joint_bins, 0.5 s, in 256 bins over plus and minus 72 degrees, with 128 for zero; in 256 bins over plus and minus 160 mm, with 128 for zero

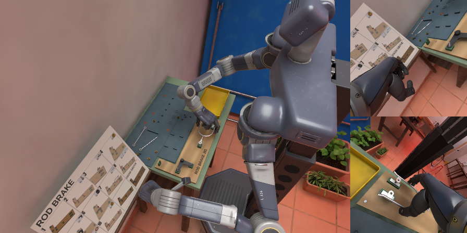R joints 22 50 -87 87 86 -103 -113, 288 -40 43, -2 6 -100, -100 0 2, 77, tips 15 4 124, 23 95 125, 6 96 125, -10 42 56, -22 42 51. L joints -66 -52 84 102 75 -63 -41, 362 398 65, 0 0 -100, -91 42 0, 8, tips 18 -30 106, 18 -64 108, 6 -43 74, -10 -40 66, -22 -39 60. Torso joints 656. Base. Camera 138 705 1005, 26 -59 -76, -92 -39 0

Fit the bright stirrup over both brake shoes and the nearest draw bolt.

128 132 122 126 132 134 126 165 128 128 128 128 128 128 128 128 128 128 128 128 128 128 128 128 128 128 128 128 128 128 23 128 128 128 128 128 128 128 128 128 128 128 128 128 128 128 128 128 128 128
